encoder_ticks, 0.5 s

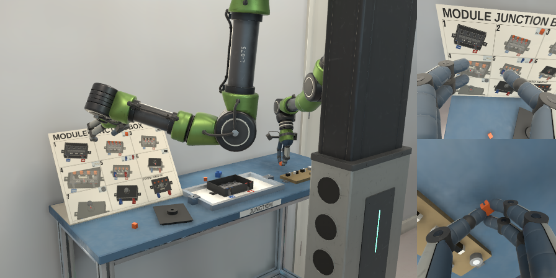R joints 24 24 51 4 -105 6, 522 -412 904, 15 -7 -99, 85 -50 17, 0, tips 0 -9 145, 12 13 147, -12 3 144. L joints 47 -4 111 66 -101 38, 500 403 1143, 82 -2 -58, -3 -100 0, 45, tips 0 32 146, 12 -31 147, -12 -31 147. Torso joints 845. Base. Camera -689 899 1434, 78 -58 -24, -60 -80 0
2325,2325,2627,2093,852,2116,0,0,-9,145,12,13,147,-12,3,144,2588,2004,3305,2798,893,2476,45,0,32,146,12,-31,147,-12,-31,147,845,0,0,2048

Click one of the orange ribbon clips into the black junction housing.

2288,2266,2748,2112,811,2158,0,0,-3,143,12,1,142,-12,2,144,2589,2004,3305,2799,893,2476,46,0,32,145,12,-32,147,-12,-32,147,845,0,0,2048
